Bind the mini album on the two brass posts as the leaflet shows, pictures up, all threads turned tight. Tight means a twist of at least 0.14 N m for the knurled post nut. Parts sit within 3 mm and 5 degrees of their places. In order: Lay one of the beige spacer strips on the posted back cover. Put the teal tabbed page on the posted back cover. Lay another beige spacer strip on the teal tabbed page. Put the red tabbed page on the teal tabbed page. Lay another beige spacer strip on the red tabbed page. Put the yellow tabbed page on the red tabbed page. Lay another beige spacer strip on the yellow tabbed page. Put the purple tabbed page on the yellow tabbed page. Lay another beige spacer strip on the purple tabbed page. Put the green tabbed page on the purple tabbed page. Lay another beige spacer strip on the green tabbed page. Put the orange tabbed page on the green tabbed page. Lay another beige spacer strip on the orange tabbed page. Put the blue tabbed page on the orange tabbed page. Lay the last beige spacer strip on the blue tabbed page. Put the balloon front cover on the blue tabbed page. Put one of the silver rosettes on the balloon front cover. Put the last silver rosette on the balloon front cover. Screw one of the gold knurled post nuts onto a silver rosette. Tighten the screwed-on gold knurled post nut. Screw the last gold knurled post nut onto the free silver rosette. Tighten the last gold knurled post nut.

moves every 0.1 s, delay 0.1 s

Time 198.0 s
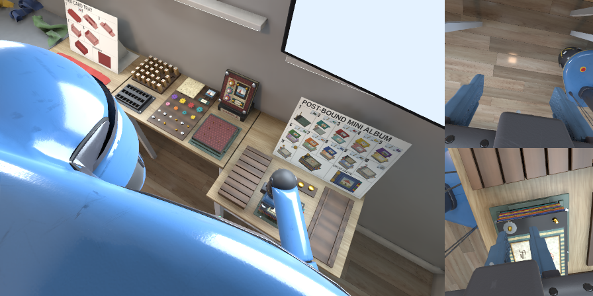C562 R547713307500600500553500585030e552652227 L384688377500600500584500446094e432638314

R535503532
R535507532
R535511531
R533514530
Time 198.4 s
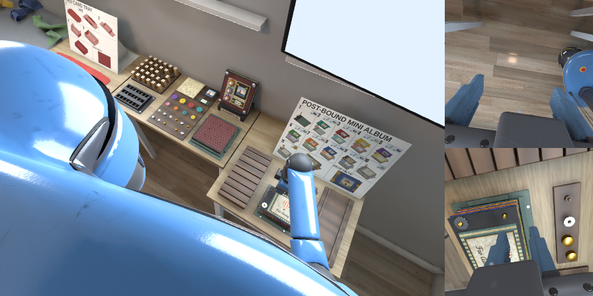C562 R561713320499600499553501585030e554649241 L384688377500600500584500446094e432638313

R530517527
R527518524
R519515517
R511509510
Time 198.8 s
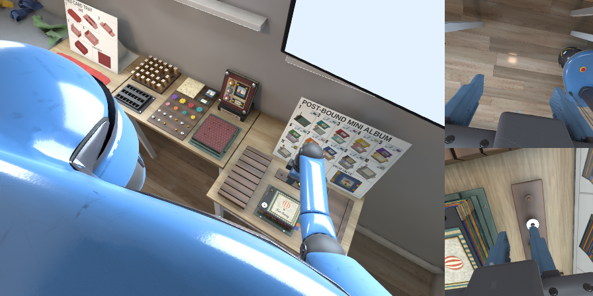C562 R575721332499600499553501585030e560642257 L384688377500600500584500446094e432638314

R505504504
hold
R499499500
hold
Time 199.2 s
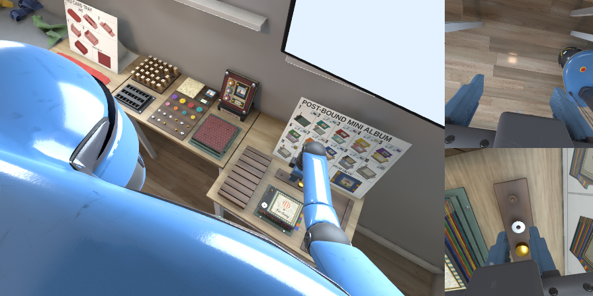C562 R578723335499600499553501585030e562640261 L384688377500600500584500446094e432638313

hold
hold
R500504500
R499509500
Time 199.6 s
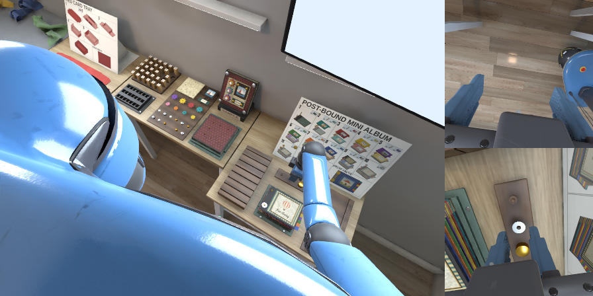C562 R578723335500600500553500585030e562640261 L384688377500600500584500446094e432638313

R499512500
R499514500
R500513500
R500509500
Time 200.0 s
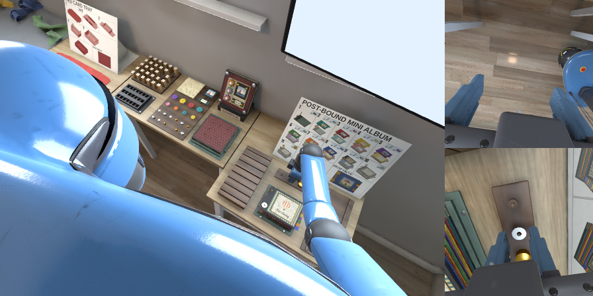C562 R578729335500600499553501585030e562638264 L384688377500600500584500446094e432638314

R500505499
R500501499
hold
hold
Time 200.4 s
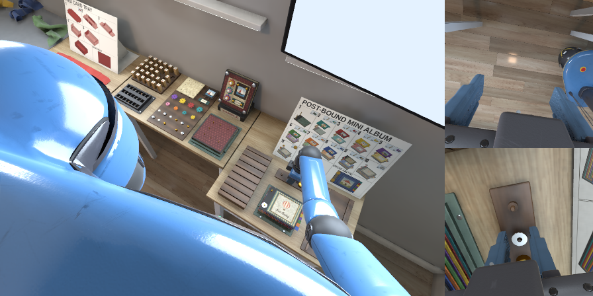C562 R578731335500600500553500585030e563637265 L384688377500600500584500446094e432638313

R500500500500499500470
hold
hold
hold
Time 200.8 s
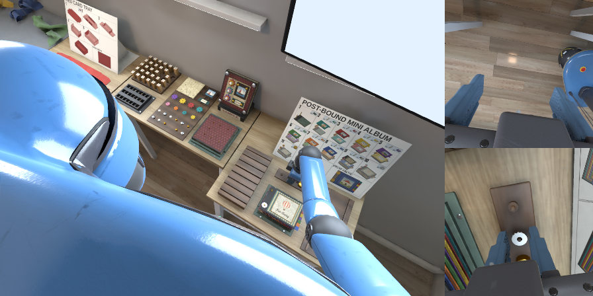C562 R578731335500600500552500585023e563637265 L384688377500600500584500446094e432638314

R500499500
R500494500
R499487499
R495477497
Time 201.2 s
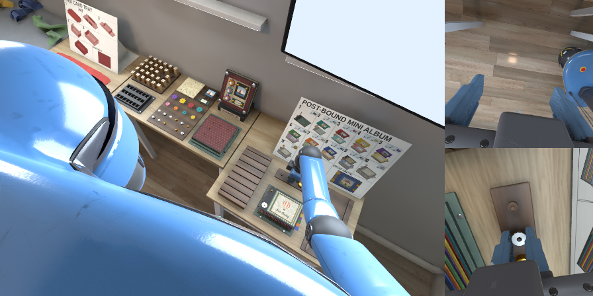C562 R578730335500600500552500585020e563638264 L384688377500600500584500446094e432638313

R490469494
R480469488500500500500
R470474484
R463485481
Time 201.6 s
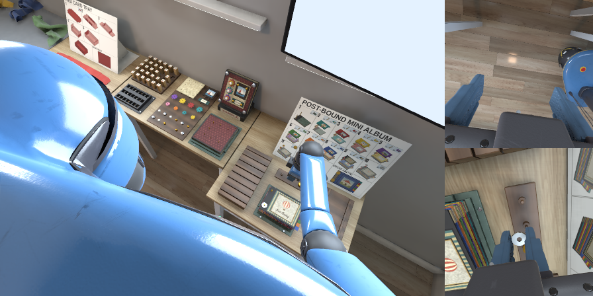C562 R573718333500600500552500585020e559643255 L384688377500600500584500446094e432638313

R460495479
R461501479
R466502482500500500500
R476501487
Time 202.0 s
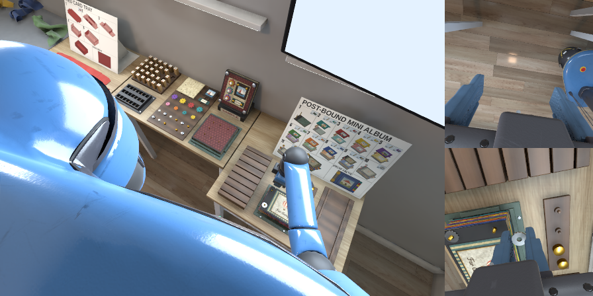C562 R556714324500600500553500585020e553648244 L384688377500600500584500446094e432638314

R485500492
R493500496
hold
hold
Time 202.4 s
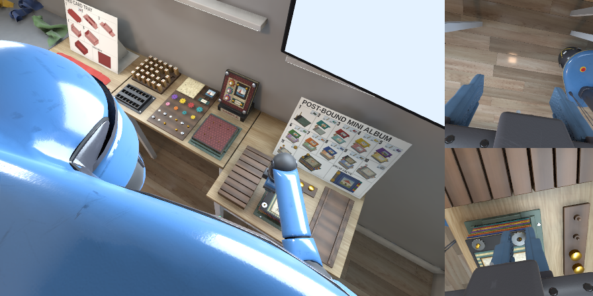C562 R549714320500600500552499585020e551649240 L384688377500600500584500446094e432638314

R503502498
R506504496
R507504496500500501500
R507504496
